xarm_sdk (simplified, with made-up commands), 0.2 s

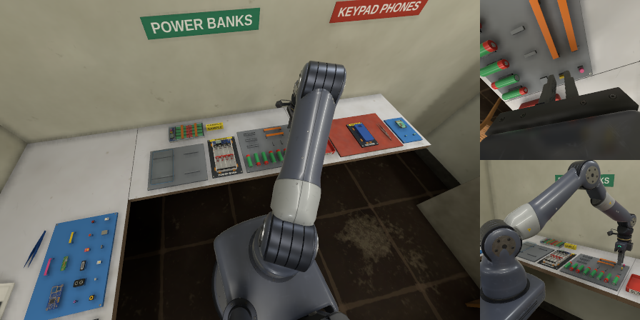R 555 -315 837, 0 0 -100, 99 -17 0, 19. Base. Camera 9 130 1526, 53 -17 -83, -31 -95 0
arm.set_servo_cartesian([554.8, -315.1, 836.6, -179.8, -0.1, 80.2])
arm.set_gripper_position(145)
base.move(0.0, 0.0, 0.0)

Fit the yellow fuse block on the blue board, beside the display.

arm.set_servo_cartesian([553.3, -327.6, 831.0, -179.8, 0.1, 83.3])
base.move(-0.1, -0.1, 0.0)
